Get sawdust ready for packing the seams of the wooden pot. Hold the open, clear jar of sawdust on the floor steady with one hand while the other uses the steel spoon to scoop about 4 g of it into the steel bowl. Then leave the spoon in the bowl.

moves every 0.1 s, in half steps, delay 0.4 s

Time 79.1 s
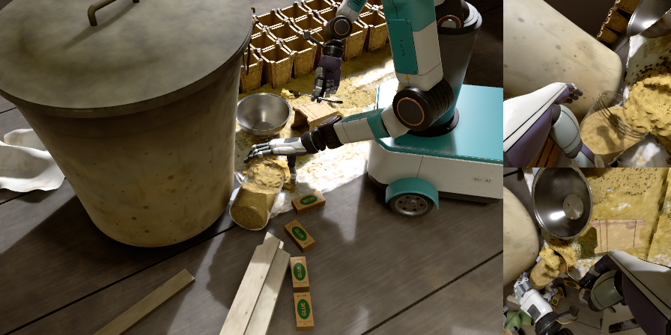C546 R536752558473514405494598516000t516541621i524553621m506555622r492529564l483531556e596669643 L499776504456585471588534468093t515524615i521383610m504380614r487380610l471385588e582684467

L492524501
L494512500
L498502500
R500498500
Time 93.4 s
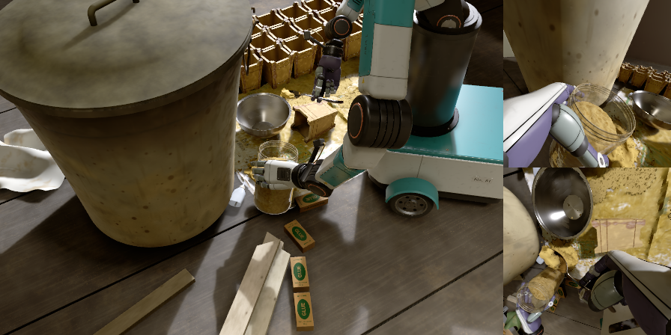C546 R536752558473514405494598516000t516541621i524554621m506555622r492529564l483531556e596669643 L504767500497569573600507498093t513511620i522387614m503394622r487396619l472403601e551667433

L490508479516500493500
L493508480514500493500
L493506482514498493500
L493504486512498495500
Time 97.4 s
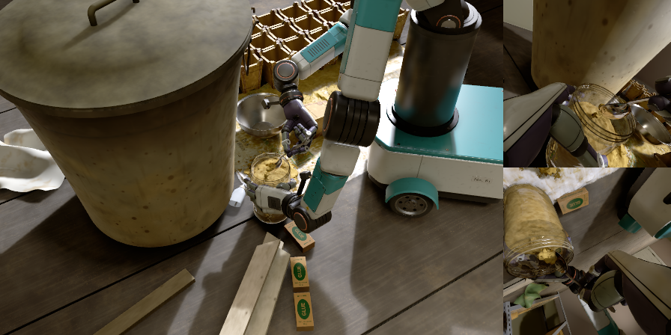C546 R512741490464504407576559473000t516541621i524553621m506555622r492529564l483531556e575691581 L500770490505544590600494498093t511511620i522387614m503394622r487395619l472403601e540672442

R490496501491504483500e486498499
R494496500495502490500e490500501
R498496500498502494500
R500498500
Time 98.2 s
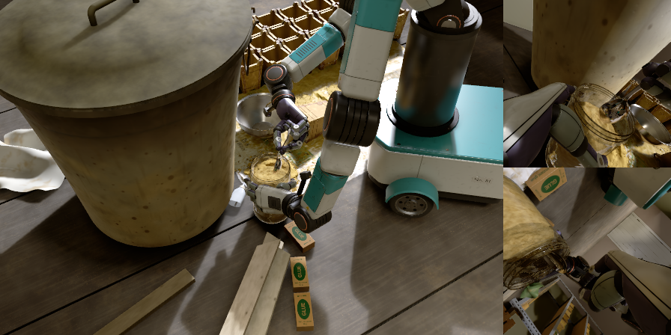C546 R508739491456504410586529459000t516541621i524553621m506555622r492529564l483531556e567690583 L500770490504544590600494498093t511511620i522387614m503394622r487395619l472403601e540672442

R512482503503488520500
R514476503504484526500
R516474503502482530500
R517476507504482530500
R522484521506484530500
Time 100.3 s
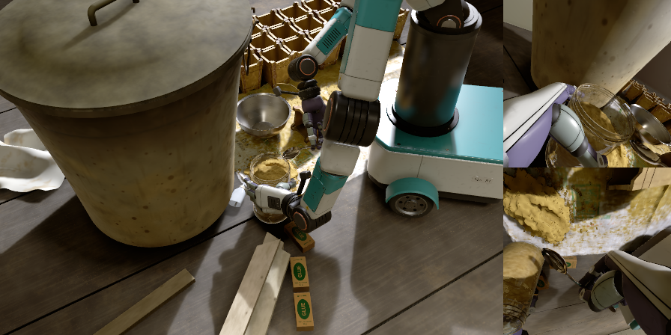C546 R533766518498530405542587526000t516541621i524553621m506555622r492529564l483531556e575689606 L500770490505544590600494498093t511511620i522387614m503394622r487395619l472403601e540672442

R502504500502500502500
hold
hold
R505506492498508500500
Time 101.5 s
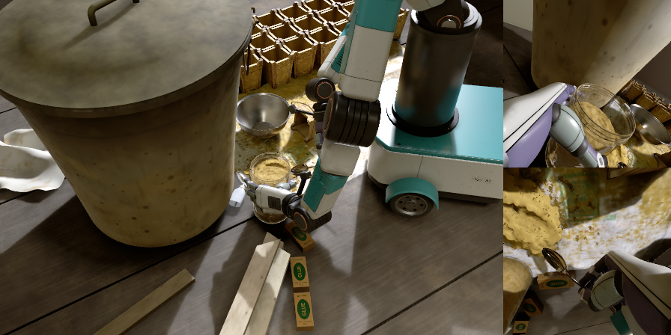C546 R539783514487534407538588527000t516541621i524553621m506555622r492529564l483531556e580691596 L500770490505544590600494498093t511511620i522387614m503394622r487395619l472403601e540672441

R456504503
R452500506
R452500504
R452498504e455492487
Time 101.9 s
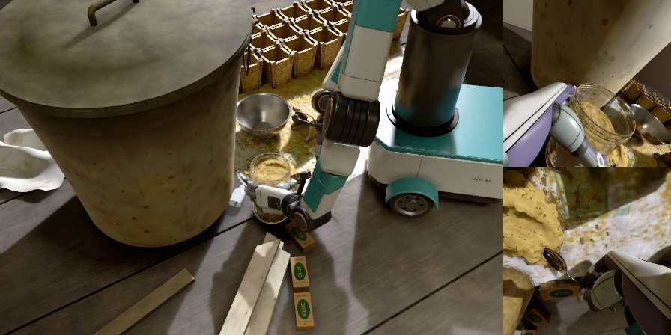C546 R537792512480533408535590525000t516541621i524553621m506555622r492529564l483531556e576691587 L500770490505544590600494498093t511511620i522387614m503394622r487395619l472403601e540672442

R452498503e451490490
R454500503e449488486
R456500505500500502500e453488485
R466494504501502510500e478494502
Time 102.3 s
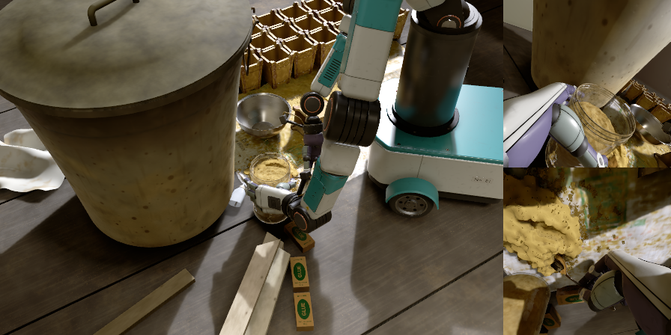C546 R527792513480533408535590525000t516541621i524553621m506555622r492529564l483531556e568690584 L500770490504544590600494498093t511511620i522387614m503394622r487395619l472403601e540672442

R480492503501504518500e507504520
R494486500500502526500
R502478502498502532500
R515460507492500533500
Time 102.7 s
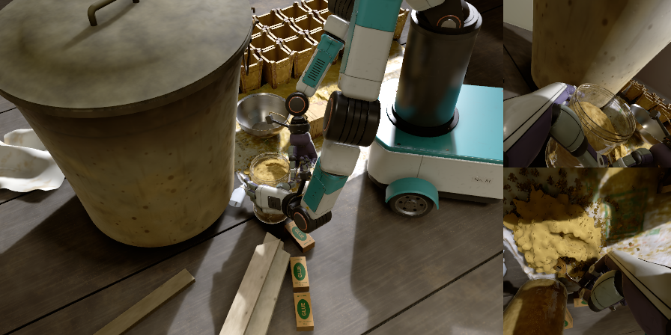C546 R516792514480533408534590525000t516541621i524553621m506555622r492529564l483531556e557688581 L500770490504544590600494498093t511511620i522387614m503394622r487395619l472403601e540672442

R527446512488496531500
R529442514488496529500
R527446510488496525500
R521460507489496519500
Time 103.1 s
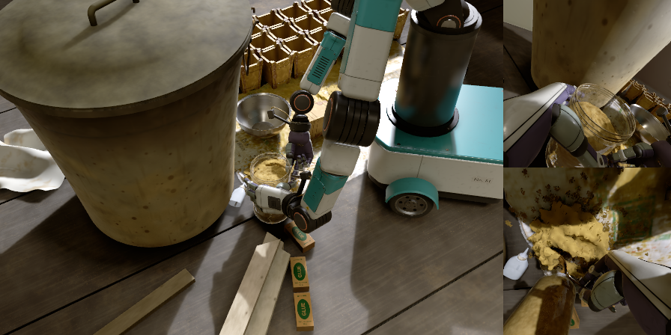C546 R514789514473529408518595525000t516541621i524553621m506555622r492529564l483531556e562689587 L500770490505544590600494498093t511511620i522387614m503394622r487395619l472403601e540672442

R514474505493498513500
R506486504
hold
hold
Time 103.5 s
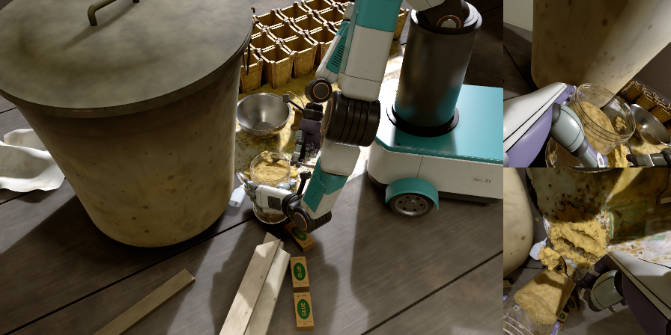C546 R519777517471515406496599517000t516541621i524553621m506555622r492529564l483531556e575690601 L500770490505544590600494498093t511511620i522387614m503394622r487395619l472403601e540672442

hold
hold
hold
L500498500
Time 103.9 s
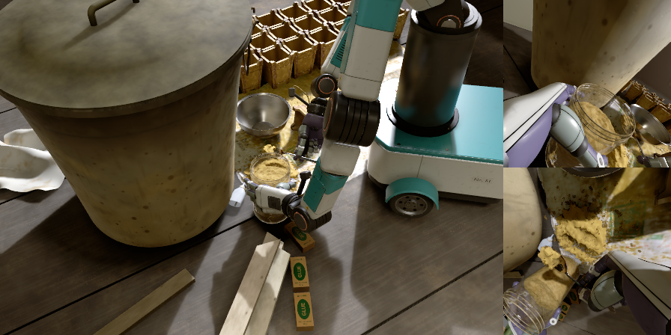C546 R521774517471511405491599514000t516541621i524553621m506555622r492529564l483531556e577689604 L500770490505544590600494498093t511511620i522387614m503394622r487395619l472403601e540672442

R498498500e500500498
Rt501512495e500500498 L500498500
R500500500
R502500502
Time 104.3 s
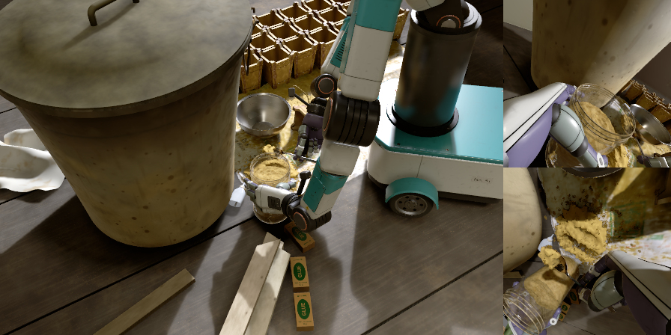C546 R521774517471510405491599514000t516541621i524553621m506555622r492529564l483531556e577689605 L500770490505544590600494498093t511511620i522387614m503394622r487395619l472403601e540672442

R502496500
R503478492500498498500 L500498500
R507458483500496496500
R511436479499494492500
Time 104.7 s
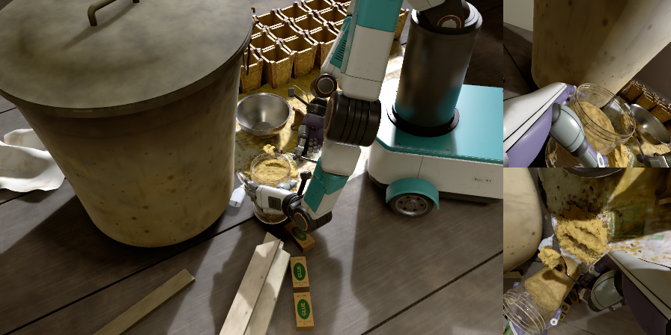C546 R521774517471510405491599514000t516541621i524553621m506555622r492529564l483531556e577689604 L500770490504544590600494498093t511511620i522387614m503394622r487395619l472403601e540672442

R512422471499492490500 L502498498
R509420463499494486500
R507426455497494480500e509502487
R498440446494496474500e482506477
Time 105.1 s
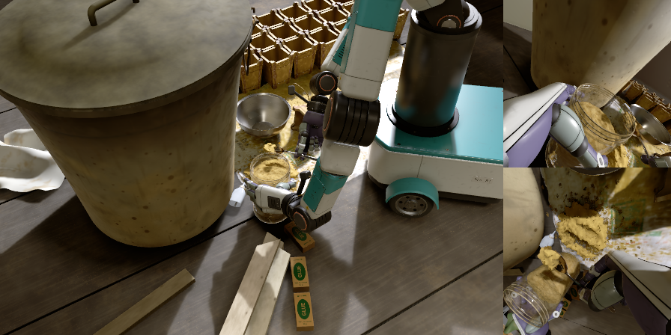C546 R522769516473511404492599513000t516541621i524553621m506555622r492529564l483531556e582689604 L500770490505544590600494498093t511511620i522387614m503394622r487395619l472403601e540672442

R490456439492498471500
R485466431490500467500
R483474433488500467500
R482480447488502467500
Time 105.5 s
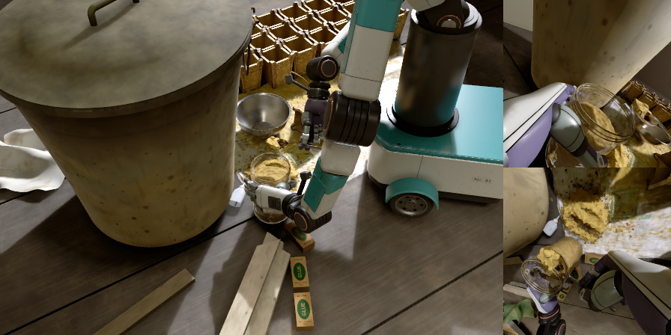C546 R524753508479513403504599513000t516541621i524553621m506555622r492529564l483531556e589689602 L500770490504544590600494498093t511511620i522387614m503394622r487395619l472403601e540672442

R483484463488504467500
R485488481486506467500
R484494497486508469500
R484496505484508469500 L498498500
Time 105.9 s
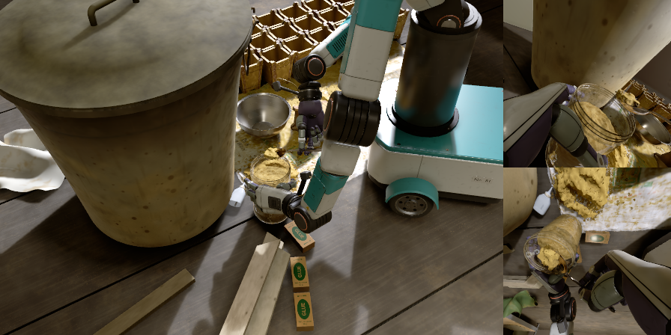C546 R521745494482511402528596505000t516541621i524553621m506555622r492529564l483531556e581691592 L500770490504544590600494498093t511511620i522387614m503394622r487395619l472403601e540672442

R484494505484508469500 L500498500
R484494503486510469500
R484494503486510469500e481498491 L500498498
R486496503486508469500e479498491
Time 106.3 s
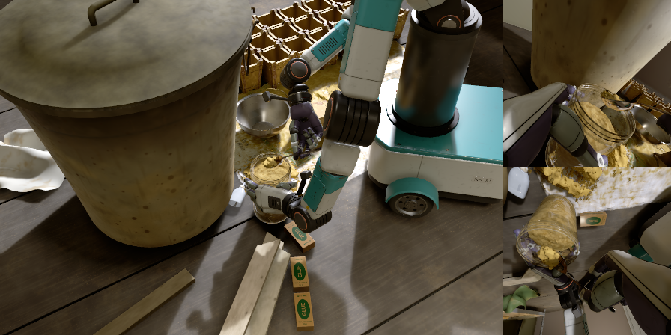C546 R518742489479505402551586494000t516541621i524553621m506555622r492529564l483531556e575691586 L500770490505544590600494498093t511511620i522387614m503394622r487395619l472403601e540672442

R486494503484508469500e481498489
R484494503484510469500e476498498
R484494505486510469500e474496504
R486496505488508471500e476496504
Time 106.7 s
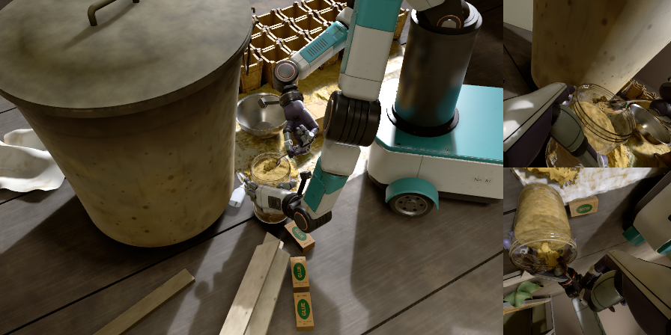C546 R514741490473500404569570480000t516541621i524553621m506555622r492529564l483531556e572690583 L500770490504544590600494498093t511511620i522387614m503394622r487395619l472403601e540672442

R488494503488506475500e478496504
R492496501491506481500e482498503
R496496500495504490500e488498507
R502492502500498502500
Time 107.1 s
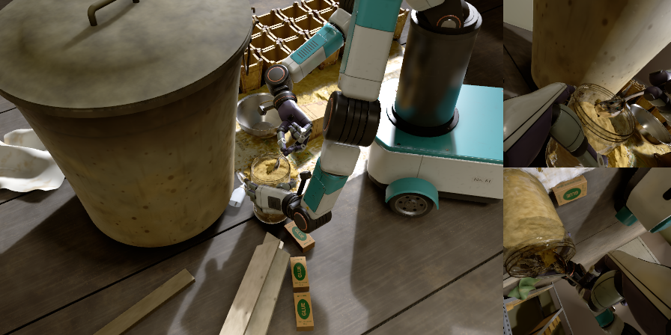C546 R510740491465496406582548468000t516541621i524553621m506555622r492529564l483531556e566690583 L500770490504544590600494498093t511511620i522387614m503394622r487395619l472403601e540672442

R508484503503492512500e496500524
R512478505507488520500 L500498500
R517474507510484525500
R519472511512482529500
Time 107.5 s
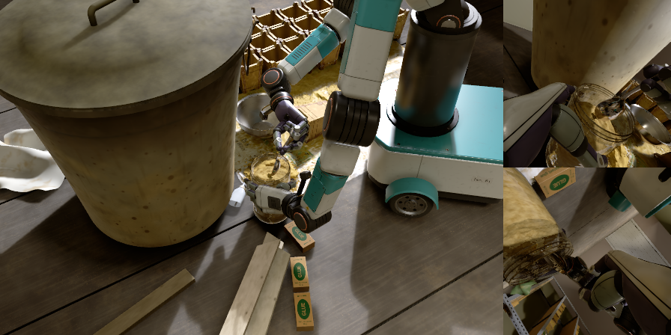C546 R508739491461495408586533461000t516541621i524553621m506555622r492529564l483531556e562689584 L500770490505544590600494498093t511511620i522387614m503394622r487395619l472403601e540672442

R519476517514482529500
R522490535516482529500
R528504550518484527500
R530510558520484525500
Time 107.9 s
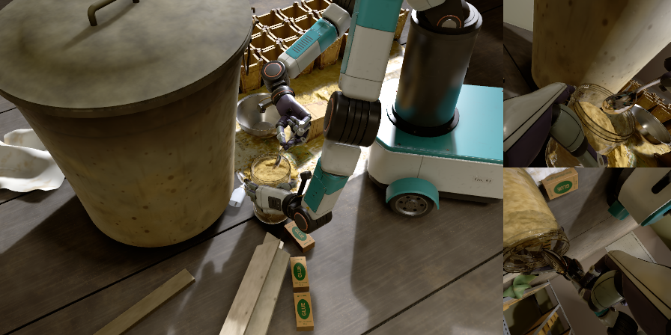C546 R511735492470495405584547471000t516541621i524553621m506555622r492529564l483531556e562689590 L500770490504544590600494498093t511511620i522387614m503394622r487395619l472403601e540672442

R532514560522486525500e524494552
R530524560524488526500
R530538556526490524500
R528556550527498520500
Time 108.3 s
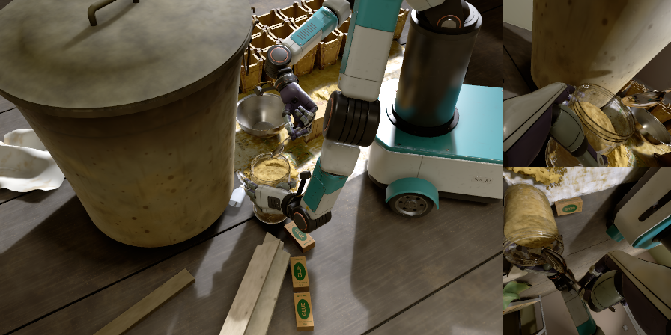C546 R516733499483502402574566489000t516541621i524553621m506555622r492529564l483531556e564689601 L500770490505544590600494498093t511511620i522387614m503394622r487395619l472403601e540672442

R525572544529506518500
R523584538529508518500
R519588537529510516500
R519590535529512514500 L500498500
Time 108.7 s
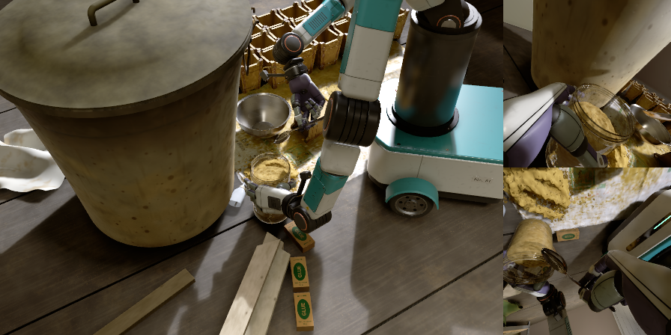C546 R523740512490518402560579509000t516541621i524553621m506555622r492529564l483531556e569687612 L500770490504544590600494498093t511511620i522387614m503394622r487395619l472403601e540672442

R518590533529512516500
R518588533529512516500e554512450
R516588531529512514500e567512427
R516586527525512512500e556510420
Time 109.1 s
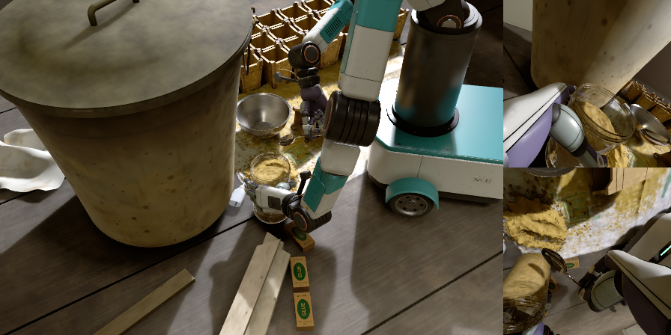C546 R528758522481537409550583523000t516541621i524553621m506555622r492529564l483531556e576687613 L500770490505544590600494498093t511511620i522387614m503394622r487395619l472403601e540672442

R514580521521510511500
R507568508515506507500
R496552494
R483528481
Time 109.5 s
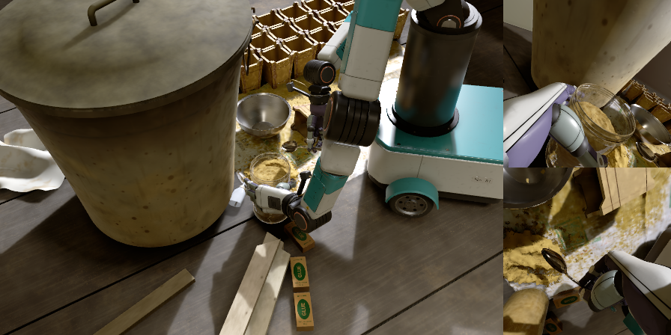C546 R531779529469552421543582537000t516541621i524553621m506555622r492529564l483531556e587689603 L500770490504544590600494498093t511511620i522387614m503394622r487395619l472403601e540672442

R476508470
R473500464
R475498466
R478494472496502504500
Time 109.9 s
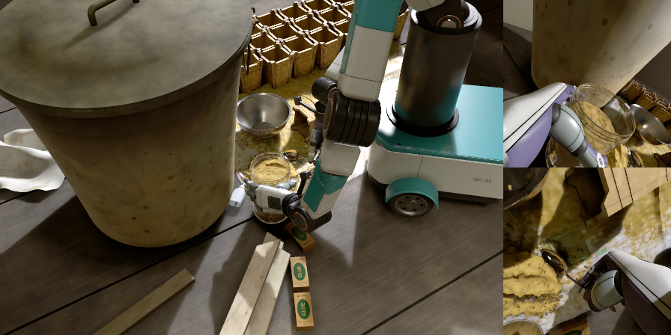C546 R532794531462558428541580543000t516541621i524553621m506555622r492529564l483531556e587691591 L500770490504544590600494498093t511511620i522387614m503394622r487395619l472403601e540672441

R487492481491504511500
R495490488485506517500
R500484494480506524500e522500526
R502478500478506528500 L500498500
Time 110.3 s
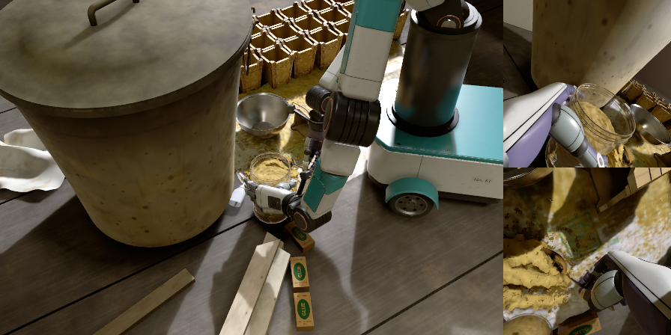C546 R527795524462558428541580543000t516541621i524553621m506555622r492529564l483531556e581691584 L500770490505544590600494498093t511511620i522387614m503394622r487395619l472403601e540672441

R504470504478502528500
R511452515482492527500
R516434527486484527500
R520430529488480525500
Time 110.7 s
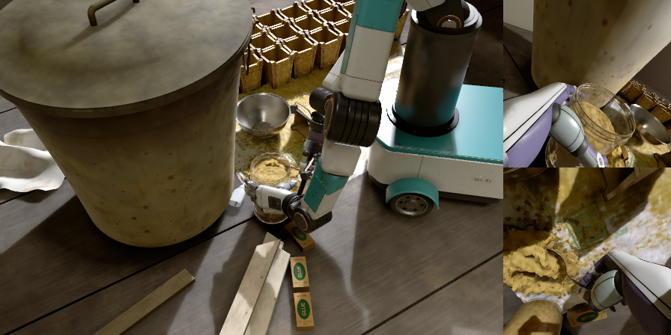C546 R525793521453545424532589533000t516541621i524553621m506555622r492529564l483531556e583691585 L500770490504544590600494498093t511511620i522387614m503394622r487395619l472403601e540672441

R520438525487480521500
R515454519491486517500
R511470511495490510500
R506484504496494506500
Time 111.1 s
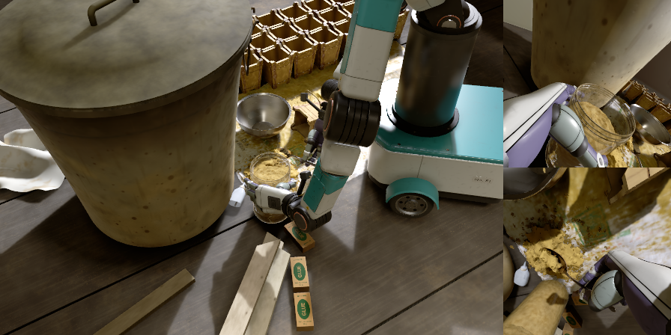C546 R527782524450524417512597521000t516541621i524553621m506555622r492529564l483531556e590690598 L500770490505544590600494498093t511511620i522387614m503394622r487395619l472403601e540672442

hold
hold
hold
Rt503512495
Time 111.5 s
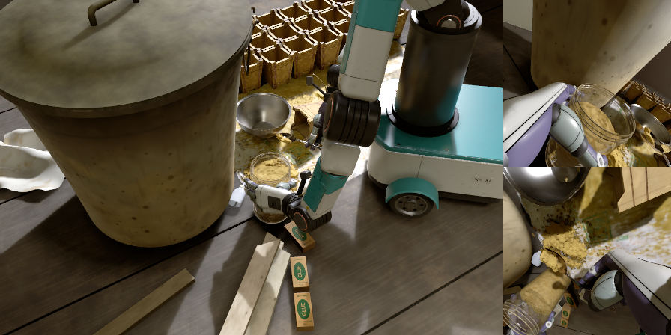C546 R530771527457513410498599516000t516541621i524553621m506555622r492529564l483531556e591687613 L500770490505544590600494498093t511511620i522387614m503394622r487395619l472403601e540672442

hold
hold
hold
hold
